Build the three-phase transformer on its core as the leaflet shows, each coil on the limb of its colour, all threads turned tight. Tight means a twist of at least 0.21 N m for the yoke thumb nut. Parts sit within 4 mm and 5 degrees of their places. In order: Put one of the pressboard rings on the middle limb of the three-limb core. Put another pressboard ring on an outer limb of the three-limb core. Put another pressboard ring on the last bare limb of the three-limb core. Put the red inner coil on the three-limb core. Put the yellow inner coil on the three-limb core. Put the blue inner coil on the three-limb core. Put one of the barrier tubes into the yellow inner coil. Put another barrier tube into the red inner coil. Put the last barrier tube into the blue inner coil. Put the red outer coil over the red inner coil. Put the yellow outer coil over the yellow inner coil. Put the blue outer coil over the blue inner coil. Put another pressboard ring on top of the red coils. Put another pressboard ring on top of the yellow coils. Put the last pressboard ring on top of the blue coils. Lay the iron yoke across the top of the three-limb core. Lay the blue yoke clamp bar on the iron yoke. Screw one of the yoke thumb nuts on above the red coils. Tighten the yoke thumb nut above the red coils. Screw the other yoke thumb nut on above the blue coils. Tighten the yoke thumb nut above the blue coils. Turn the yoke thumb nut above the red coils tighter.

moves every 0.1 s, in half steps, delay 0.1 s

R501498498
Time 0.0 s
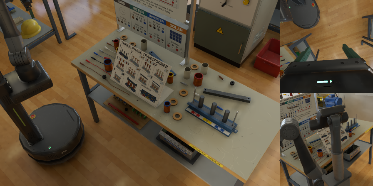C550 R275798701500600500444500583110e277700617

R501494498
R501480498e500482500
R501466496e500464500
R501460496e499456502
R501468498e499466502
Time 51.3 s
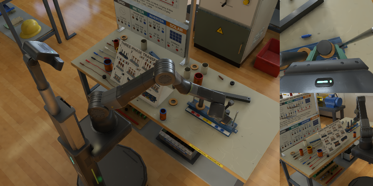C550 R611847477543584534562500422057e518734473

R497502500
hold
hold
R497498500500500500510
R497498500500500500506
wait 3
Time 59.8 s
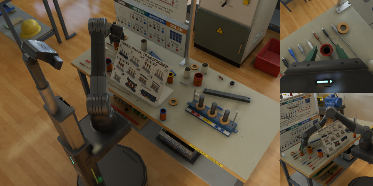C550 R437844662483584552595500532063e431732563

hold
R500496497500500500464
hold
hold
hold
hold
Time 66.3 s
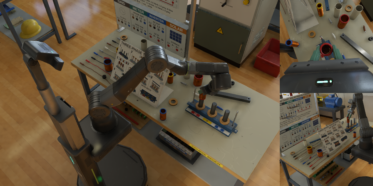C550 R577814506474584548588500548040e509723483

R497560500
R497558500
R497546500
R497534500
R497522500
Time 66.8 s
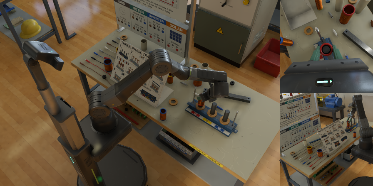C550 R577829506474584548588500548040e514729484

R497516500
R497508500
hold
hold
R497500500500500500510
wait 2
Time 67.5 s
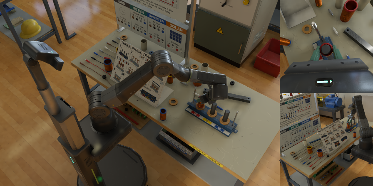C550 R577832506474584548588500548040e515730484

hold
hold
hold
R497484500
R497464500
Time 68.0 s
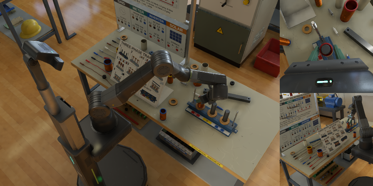C550 R577832506474584548588500548050e514730484

R490450504500498500514
R480448511500496500500
R468456527500494500500
R452470540499490499500
R441480557499488499500
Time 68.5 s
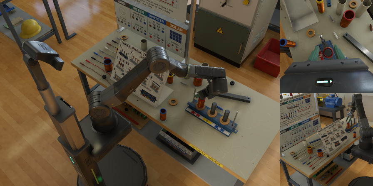C550 R573821510472584547586500551062e507722487

R437486570499486499500
R438494579496486499500
R441504585496486499500
R444510588499486499500
R447518588500486500500
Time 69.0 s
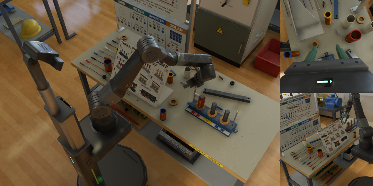C550 R557820531468585541579500561064e498716499

R447522588501486501500
R447526588503486500500
R447528585504486501500
R448528581503486503500
R458522568501488501500
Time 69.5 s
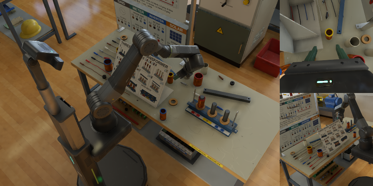C550 R542828557461584537569500572064e495719512

R469516548501492501500
R482508527501496501500
R493502510
hold
hold
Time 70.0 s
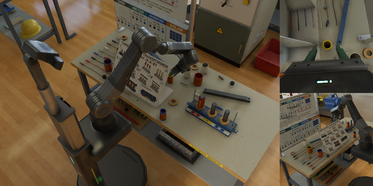C550 R538830564459584536566500575064e495720517

hold
R490516507
R483534514
R482546518
R483548517501500499500
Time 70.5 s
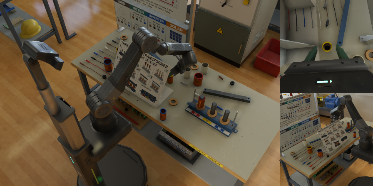C550 R536836566459584536566500575064e496723519

R487542510
R493530504
R497516500
hold
hold
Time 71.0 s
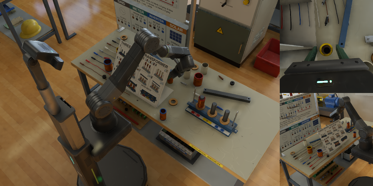C550 R534844568459584537566499575064e498726522

R499498499500500500464
hold
hold
hold
hold
hold
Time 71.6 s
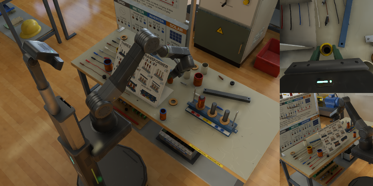C550 R534844568459584537566500575040e498727522

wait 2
R503478494
R511458486499504499500
R531446469499508499500
R548444452499512499500
R561444442499514499500
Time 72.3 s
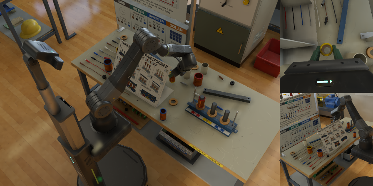C550 R541834562462584538570500571040e497722516

R565446438499514499500
R566448436500514500500
R566446433500514500500
R565446435499514499500
R563446433499512499500
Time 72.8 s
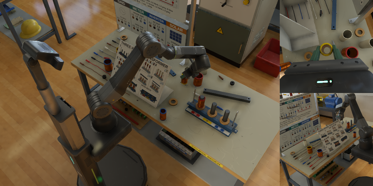C550 R559820544467585542579500561040e500719504

R562446435499512499500
R561446433500512500500
R561448430500510500500
R561452428500508500500
R556460423501508499500
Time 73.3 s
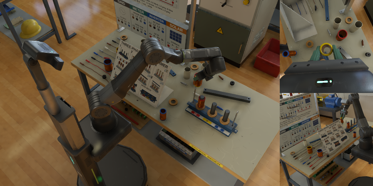C550 R576806525472585544585500553040e505722493

R552468416501508499500
R548478412500506500500
R545488409501504501500
R541502411501504501500
R532514416503504500500
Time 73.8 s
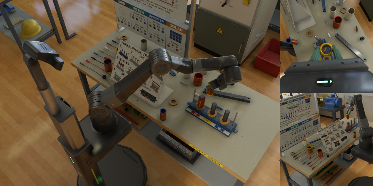C550 R590802501474584547587500549040e514730482

R521518439
R510516462
R503508483500500500500
hold
hold
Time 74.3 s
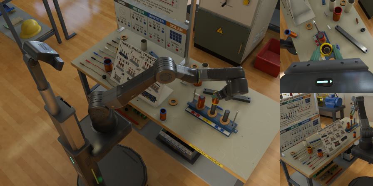C550 R593806492474584548588500548040e518734477

hold
R496508499
R496520499
R496526499
R497526500
R497538500
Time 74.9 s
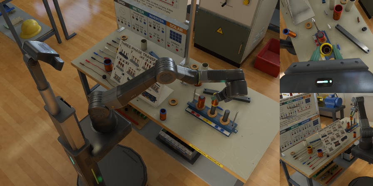C550 R593811492474584548588500548040e519736477

R497552500
R497560500
R497560500500500500500
R496550499
R496538499
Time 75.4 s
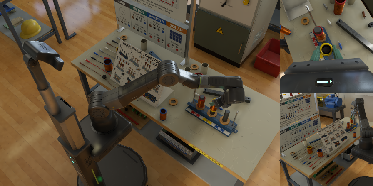C550 R593826492474584548588500548040e523742477

R497526500
R497518500
hold
hold
R497500500500500500510
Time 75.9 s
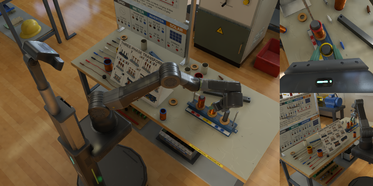C550 R593832492474584548588500548040e524744477

hold
hold
hold
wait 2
R497494500
R497474500
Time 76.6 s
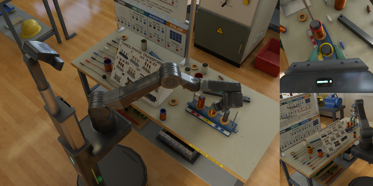C550 R593832492474584548588500548050e524744477

R494454500500500500514
R477438503500502500500
R458434506500506500500
R431452510500510500500
R410476512500512500500
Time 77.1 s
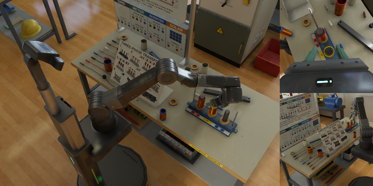C550 R587819493475584549589500545064e515730477

R400492513500514500500
R400498513500514500500
R400502513500514500500
R400504513500514500500
R398506515500514500500
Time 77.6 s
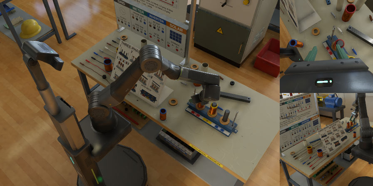C550 R561819497482584552595500533064e496711478

R398508515500514500500
R401514512500514500500
R404518512499514501500
R411526513499512501500
R421532512500510500500
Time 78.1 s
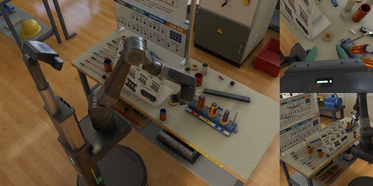C550 R535823500490584554598500519064e481701479

R448534507501508501500
R472530503
R490518501
hold
hold
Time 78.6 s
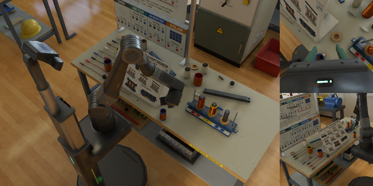C550 R525830502492583555599500515064e481701479

R497498500
R497496500499500499500
R499482496
R499464487496500499500
R501448470490500499500
R505438455483500497500
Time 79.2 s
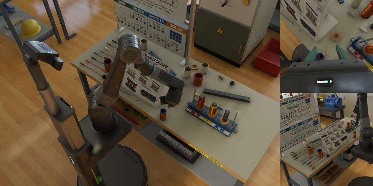C550 R525825500492585552599500515064e474698478

R507436442479500496500
R508438435479500496500
R508444435477500497500
R508452441479500496500
R505468455483500497500
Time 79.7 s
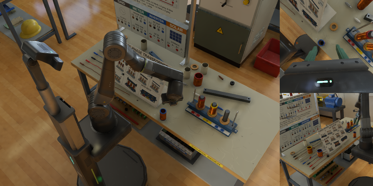C550 R528808482496594534599499515064e460692476

R503482469489500500500
R501492484494500500500
hold
hold
hold
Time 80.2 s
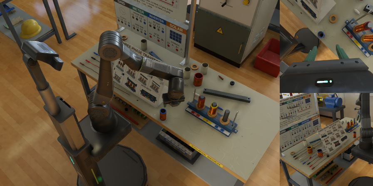C550 R529805478496596529599500515064e459692476

hold
hold
R499500504
hold
R499500501
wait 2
R490502507506504500500
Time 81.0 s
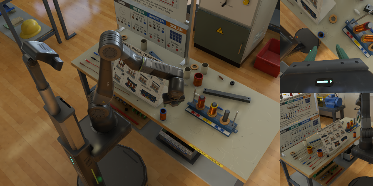C550 R529805478496596529599500515064e459692476

R482508516513508501500
R473518524518512501500
R468530530524514501500
R465548533527516501500
R468562530524516501500
